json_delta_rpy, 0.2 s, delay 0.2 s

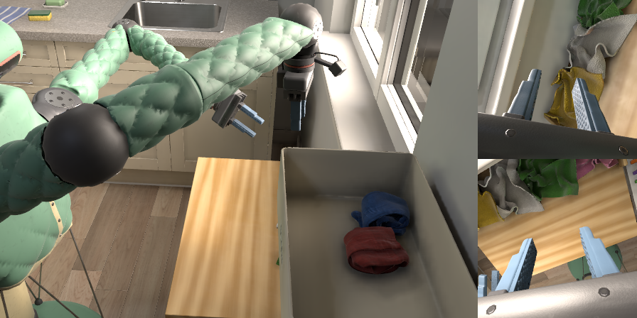R 755 202 399, 7 1 -100, 3 -100 -1, 51. L 599 438 216, 90 -20 -38, -42 -17 -89, 37. Camera 897 -751 933, -23 79 -56, 96 29 3

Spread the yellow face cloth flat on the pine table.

{"right": {"position": {"x": -4.4, "y": 18.6, "z": -22.0}, "rotation": {"roll": 0.4, "pitch": 0.6, "yaw": -5.9}, "grip": 0.44}, "left": {"position": {"x": -1.9, "y": 7.5, "z": -1.6}, "rotation": {"roll": -5.0, "pitch": 4.5, "yaw": 3.6}}}
